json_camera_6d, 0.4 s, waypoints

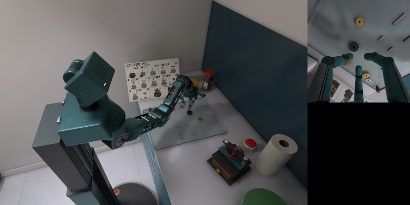R 242 15 1269, 4 74 68, -88 34 -33, 33, tips 0 -25 152, 21 12 153, -22 13 153. Base. Camera 991, -4 -73 -68
{"arm": {"position": [0.242, 0.015, 1.269], "rotation": [0.475, 0.584, -0.658, -0.879, 0.345, -0.329], "gripper": 0.033, "thumb": [0.000, -0.025, 0.152], "index": [0.021, 0.012, 0.153], "middle": [-0.022, 0.013, 0.153]}, "base": [0.000, 0.000, 0.000]}

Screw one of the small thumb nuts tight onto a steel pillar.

{"arm": {"position": [0.213, 0.005, 1.353], "rotation": [0.605, 0.524, -0.599, -0.795, 0.438, -0.420], "gripper": 0.033, "thumb": [0.000, -0.025, 0.152], "index": [0.021, 0.012, 0.153], "middle": [-0.022, 0.012, 0.153]}, "base": [0.000, 0.000, 0.000]}
